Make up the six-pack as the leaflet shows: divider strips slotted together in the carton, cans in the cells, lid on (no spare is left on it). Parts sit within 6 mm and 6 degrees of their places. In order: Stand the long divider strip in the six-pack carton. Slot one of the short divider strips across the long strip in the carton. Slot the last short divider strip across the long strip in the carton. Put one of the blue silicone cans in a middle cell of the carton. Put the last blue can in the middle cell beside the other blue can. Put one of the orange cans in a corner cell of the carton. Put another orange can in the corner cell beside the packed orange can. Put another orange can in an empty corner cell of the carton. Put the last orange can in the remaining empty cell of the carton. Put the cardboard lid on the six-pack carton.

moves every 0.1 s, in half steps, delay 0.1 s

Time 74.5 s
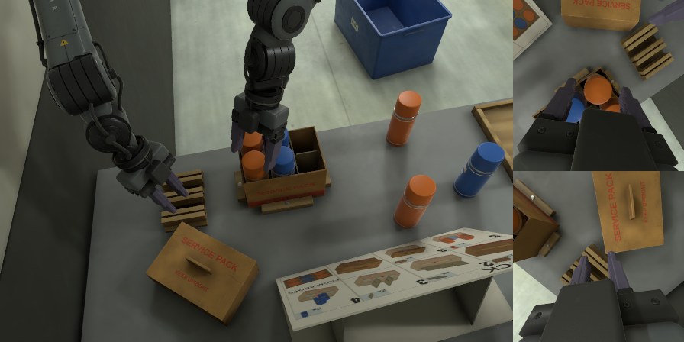C557 R442672339530594483450500413030e399580417 L484661359477593470420500560073e555568426

L592496540
L596504543
L598506543
L598506542502500498500e596490529
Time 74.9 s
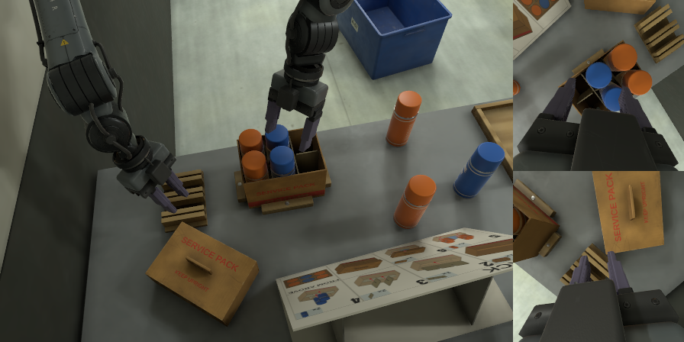C557 R442672339530594483450500413030e399579417 L504659368477592470420500560073e580566429

L598506542e586486531
L594504541e588488540
L596506543500500500500e585492545
L598506542e584492551
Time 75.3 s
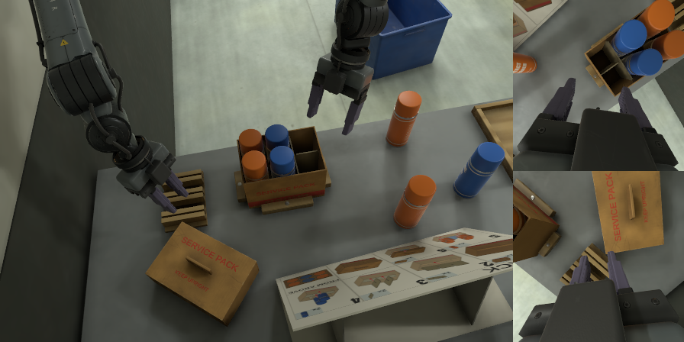C557 R442672339530594483450500413030e399579417 L529660378478593470420500560073e599563438

L598506542e579494557
L598504543e576494562
L596506543e570494565
L594506541
